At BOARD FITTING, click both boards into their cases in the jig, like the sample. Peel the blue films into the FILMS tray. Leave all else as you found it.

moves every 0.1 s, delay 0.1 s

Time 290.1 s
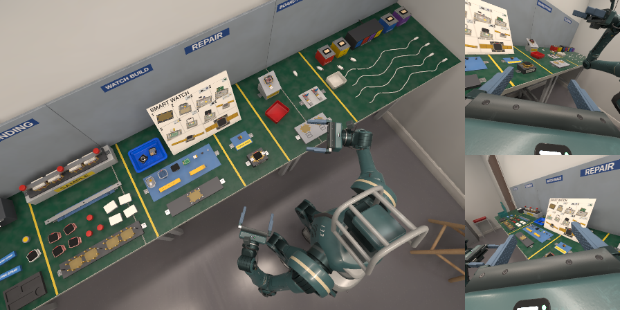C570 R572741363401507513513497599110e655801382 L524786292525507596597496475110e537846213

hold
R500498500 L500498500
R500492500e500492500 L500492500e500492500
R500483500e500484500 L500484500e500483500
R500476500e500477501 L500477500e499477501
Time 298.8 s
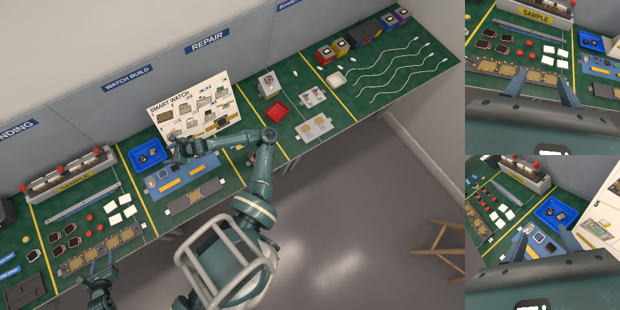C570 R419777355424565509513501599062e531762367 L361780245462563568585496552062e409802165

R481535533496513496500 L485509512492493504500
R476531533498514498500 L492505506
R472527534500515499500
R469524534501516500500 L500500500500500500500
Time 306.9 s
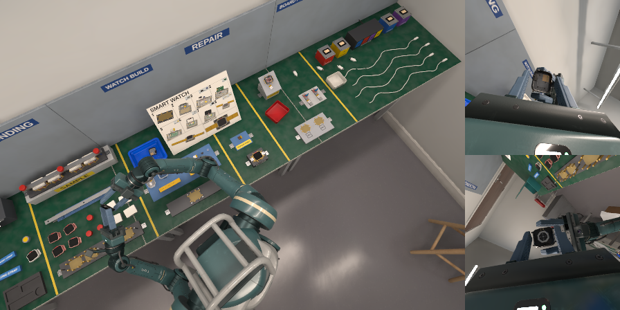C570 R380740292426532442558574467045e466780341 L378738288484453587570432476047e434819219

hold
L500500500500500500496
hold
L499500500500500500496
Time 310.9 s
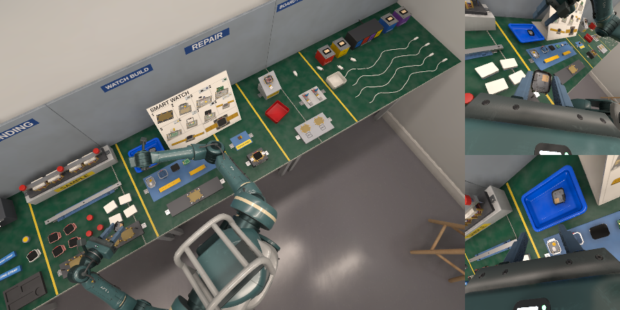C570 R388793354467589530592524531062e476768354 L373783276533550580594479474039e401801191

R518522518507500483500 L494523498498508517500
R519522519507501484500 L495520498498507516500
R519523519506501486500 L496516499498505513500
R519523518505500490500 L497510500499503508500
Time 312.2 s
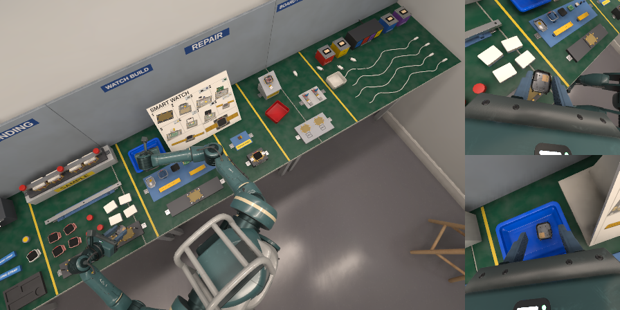C570 R389810374480580556594500534062e475771353 L372794273531572562593490465039e397795192

R503521510
R502519508500500500496
R502516504
R501511501500500500496
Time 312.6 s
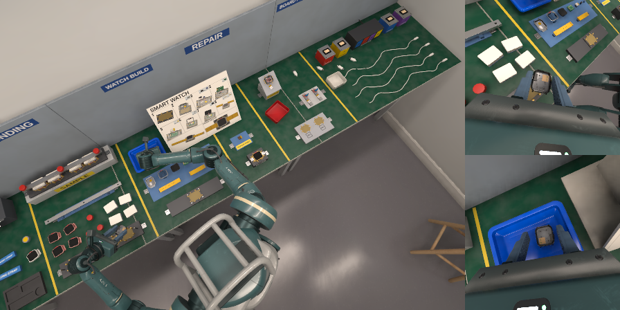C570 R388818378480580557594500534054e474773351 L372794273531572562593490465039e397795192

R500506499
R500502499500500500496
hold
R500500500500500500496
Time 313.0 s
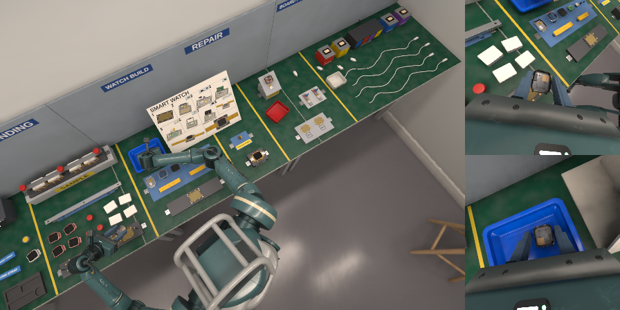C570 R388820378480580557594500534046e474775351 L372794273531572562593490465039e397795192

hold
R500500500500500500496
hold
R500500500500500500496
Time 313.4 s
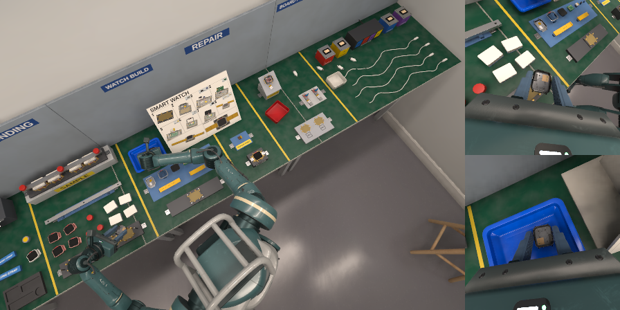C570 R388820378480580557594500534039e474775351 L372794273531572562593490465039e397795192

hold
R500497500
R500486500500500500506
R500474500500499500500
R499467497500494500500
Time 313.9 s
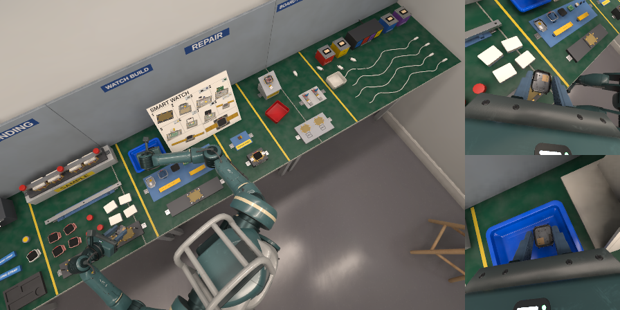C570 R388817378479580557594500534038e474774351 L372794273531572562593490465039e397795192

R499467493500489500500
R499478489500485500500
R499490488500482500500
R498497487500481500500
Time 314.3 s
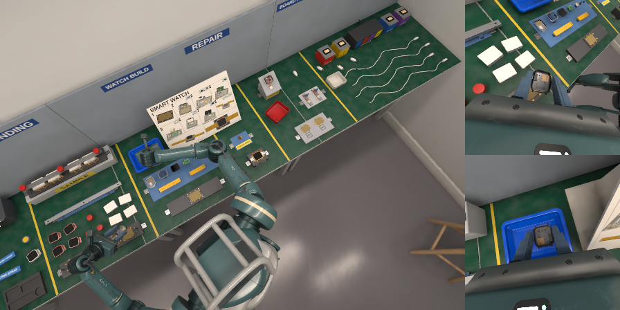C570 R390805375470580553587500549038e479769356 L372794273531572562593490465039e397795192

R498497487500481500500
R498497486500481500500
R498497486500480500500
R498497486500480500500
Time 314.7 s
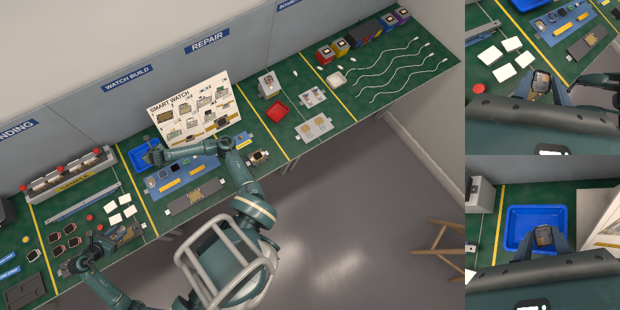C570 R393804370456579542570500572038e488769361 L372794273531572562593490465039e397795192

R498497486499481500500
R498497485499481500500
R498497485500480500500
R498497485500480500500
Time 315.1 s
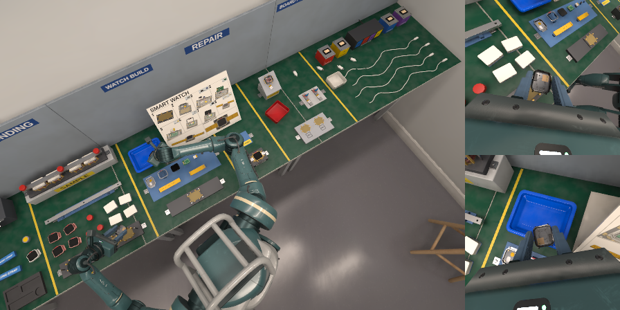C570 R396803365447580528547500588038e497769364 L372794273531572562593490465039e397795192

R498497485500481500500
R498496485500481500500
R499496485500481500500
R499496485499480500500
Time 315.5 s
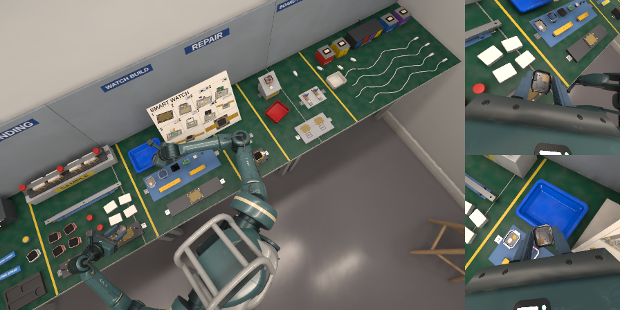C570 R400801359441580513520499598038e504768366 L372794273531572562593490465039e397795192

R500497486499480500500
R500497488500481500500
R500497490500481501500
R501497491500481500500
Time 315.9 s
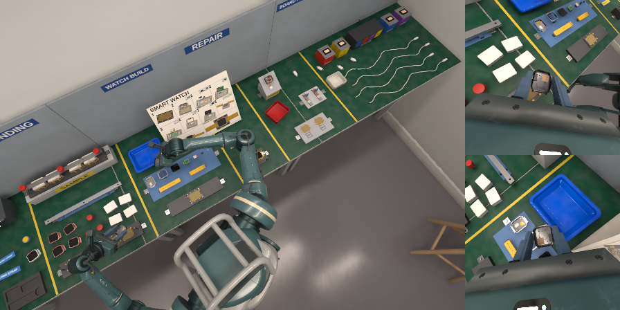C570 R403800355440580495492500600038e509767367 L372794273531572562593490465039e397795192

R501497492500480500500
R501496491500480500500
R501496491500480500500
R501497491500481500500
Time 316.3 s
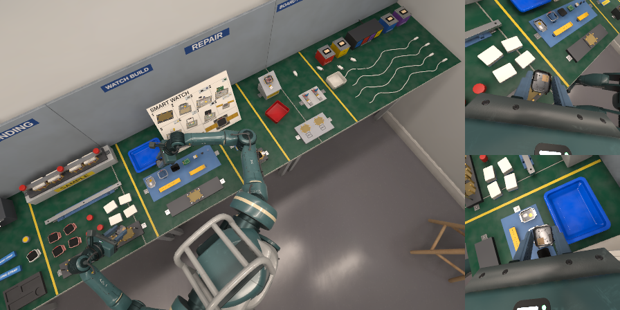C570 R406798353444580478464500593038e511767367 L372794273531572562593490465039e397795192

R501497491500481500500
R502497492500480500500
R502496492500480500500
R503496492500481500500
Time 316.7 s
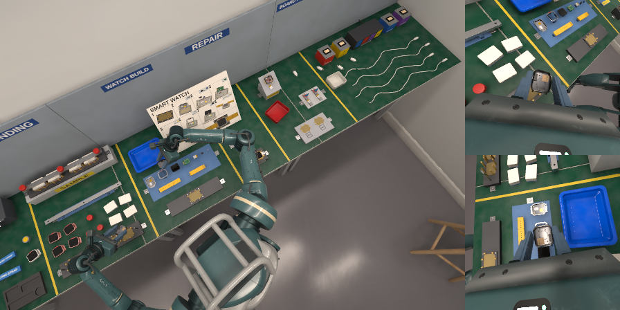C570 R409797350452580463439500580038e509767367 L372794273531572562593490465039e397795192

R503496491500481500500
R503497491500480500500
R503497491500480500500
R503497492500481500500
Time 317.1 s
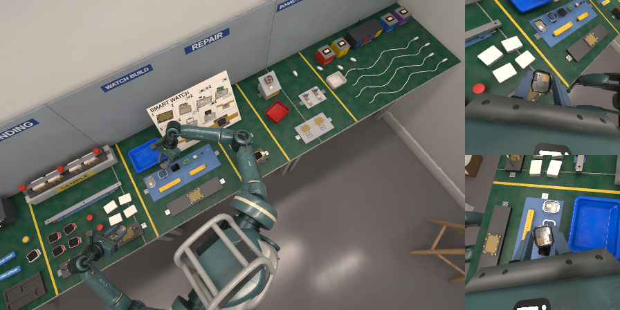C570 R412796348464580451419500559038e505767366 L372794273531572562593490465039e397795192

R503497492500482499500
R502497493500484499500
R502498495500488500500
R502499497500494500500
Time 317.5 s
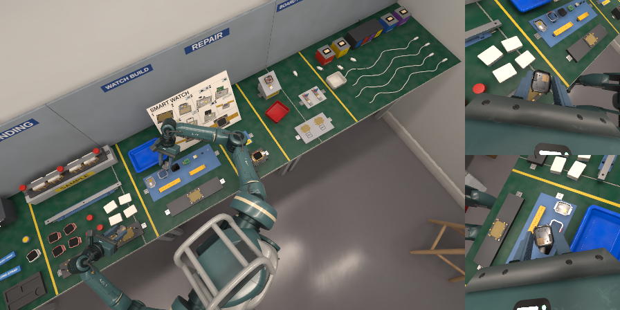C570 R415794347478580444407500538038e500766365 L372794273531572562593490465039e397795192

R501500499500498500500
hold
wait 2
B498497498
B495492493
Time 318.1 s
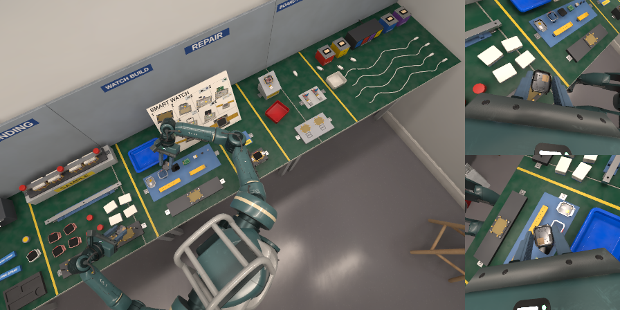C570 R416794347479580443406500534038e499766365 L372794273531572562593490465039e397795192

B492487488
L502499500 B489482483
B486477479
B483473476
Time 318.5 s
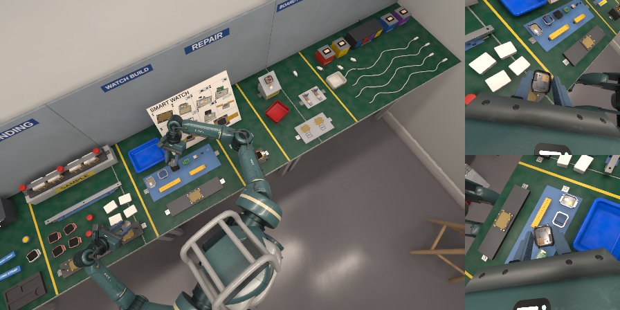C570 R424794352478580444407500537038e508766368 L378794280533572561592490462039e400795198

B480469473
B478467470
B477465467
B477464466
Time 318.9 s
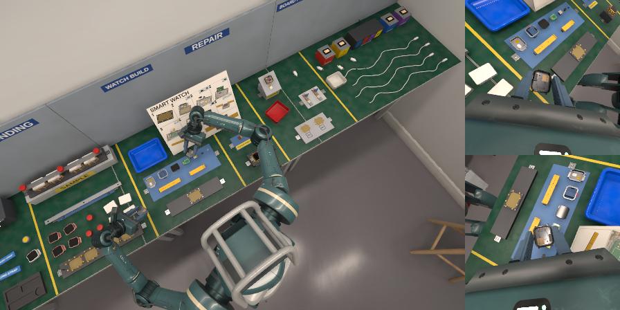C570 R447794364473580446410500544038e532766373 L395794296538572559589490455039e411795212

B476463466
B477463467
B477465468
B479467470
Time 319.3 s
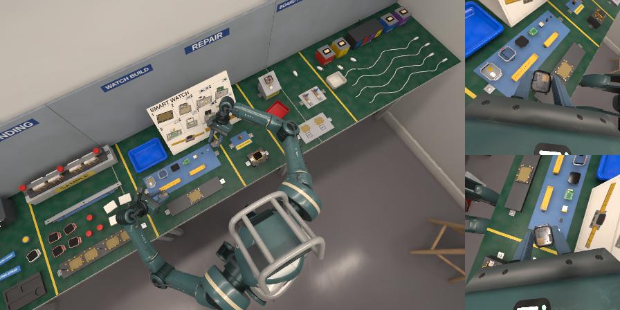C570 R476794377468580449415500553038e562766378 L418794314543572555584490446039e426795229

B481470472
B483473475
B485477479
B488481484
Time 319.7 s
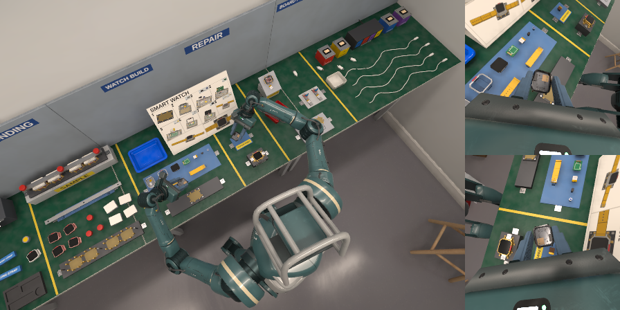C570 R502794385464580452420500560038e587766379 L439794328548572551579490440039e439795242

B492486488
B495492492
hold
B499497497
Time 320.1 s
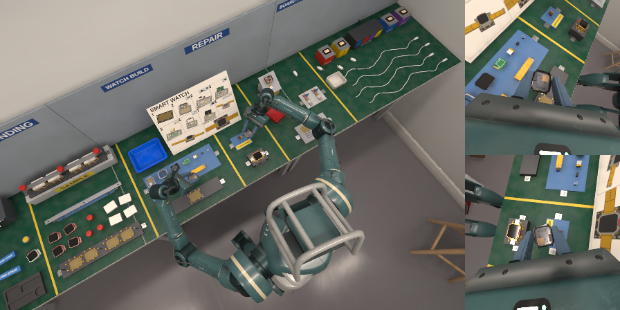C570 R514794389462580453422500563038e599766379 L449794334549572549577490437039e446795248

B499493494
L501500500 B498487489
B496482485
B495477482
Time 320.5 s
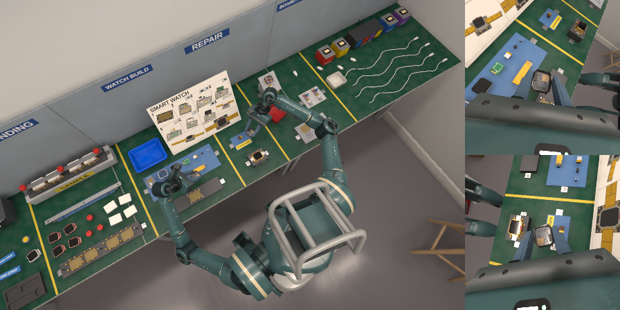C570 R519794390461580454423500564038e604766380 L453794337550572548576490435039e448795251

B494473478
B494470475
B493467472
B492465471
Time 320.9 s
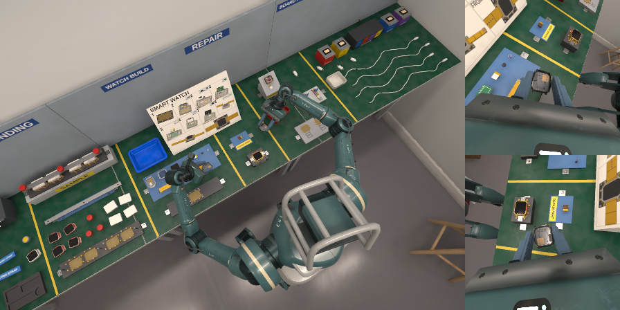C570 R537794398459580456428500569038e621766382 L467794348553572545572490431039e458795263

B491463469
B491462468
B492461468
B492462468
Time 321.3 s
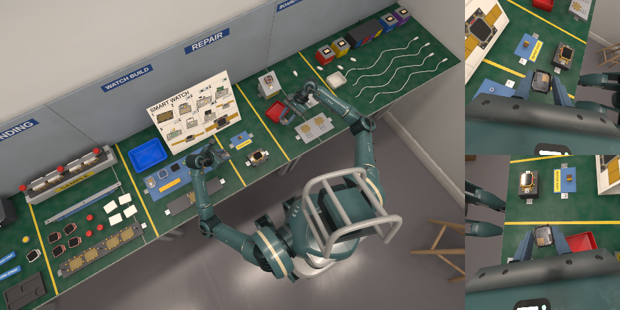C570 R564794406455580460434500575038e646766383 L490794363557572540565490425039e473795279

B492463469
B492465470
B492466472
B493469474
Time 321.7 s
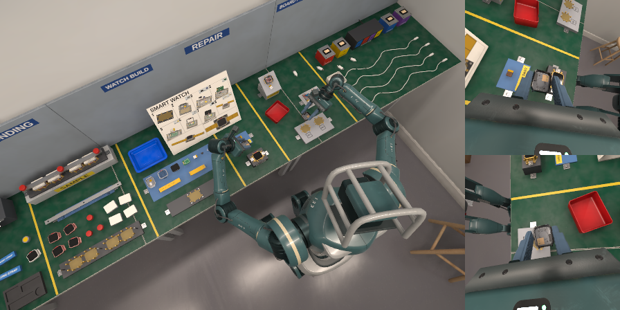C570 R592794413451580464441500581038e671766382 L515794376560572534558490419039e490795295

B494473477
B495477480
B496481484
B497485488
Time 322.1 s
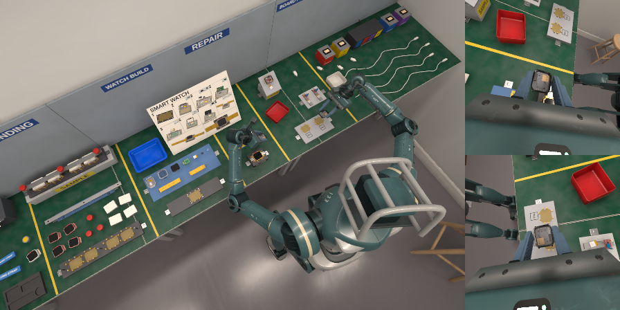C570 R613794416449580468447500585038e691766379 L534794385563572530552490415039e503795305

B498490492
hold
hold
hold
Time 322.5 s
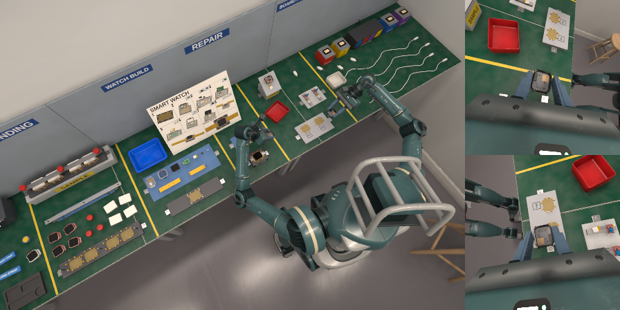C570 R622794416448580469449500586038e698766378 L541794387563572529550490414039e509795308

hold
hold
R502510506 L513504504
R504521512 L527509508500500499500
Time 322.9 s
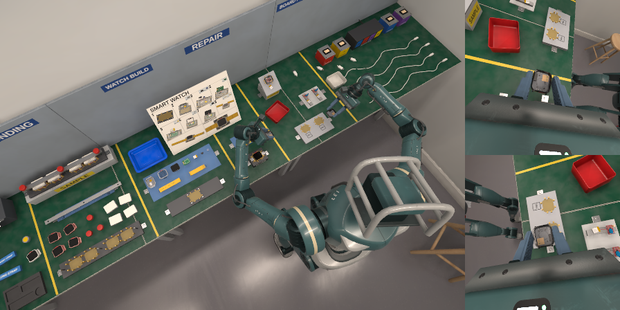C570 R621794416448580469449500586038e697766378 L541794387563572529550490414039e508795308

R506529516499501501500 L541513513499500498500
R506529517499501501500 L549515515499500498500
R505527516 L552516516499500498500e528510515
R504523513500501500500 L552516516499499498500e530510514
